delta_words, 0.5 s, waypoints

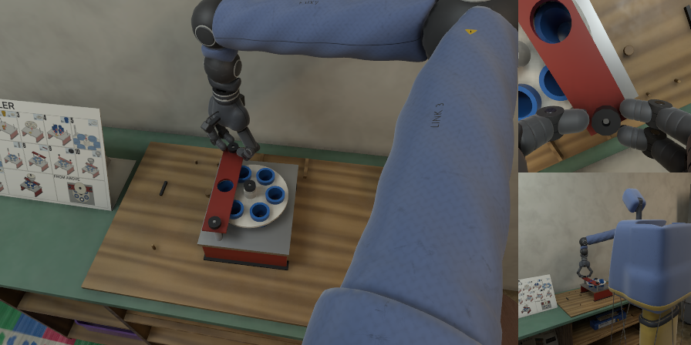R -97 732 642, -1 100 -1, -76 0 65, 29, tips 0 -27 159, 15 25 160, -15 24 159. Camera 907, -3 79 61, 100 4 0

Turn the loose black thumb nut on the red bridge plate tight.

R right 1 away 2 ccw 55 tipleft 1 close 1t500500500i500501500m500501501
